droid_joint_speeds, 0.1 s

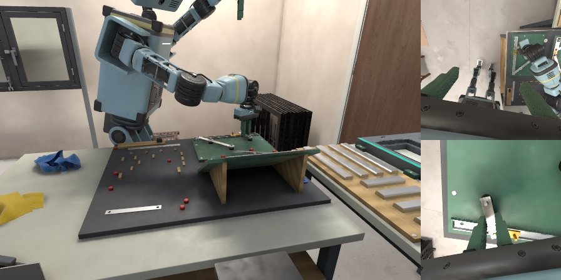R joints 78 32 -76 84 67 -87 101, 518 -191 54, 0 0 -100, -78 -62 0, 16. L joints 142 0 -87 46 -64 115 -126, 483 16 556, 0 0 -100, 0 -100 0, 110. Torso joints 483. Base. Camera 419 -1247 445, -6 92 -38, 100 6 0

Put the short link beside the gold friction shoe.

[-0.03, -0.01, -0.01, -0.04, -0.02, 0.04, -0.02, 1.00, 0.00, 0.00, 0.00, 0.00, 0.00, 0.00, 0.00, 0.00, 0.000, 0.000, 0.000, 0.00]
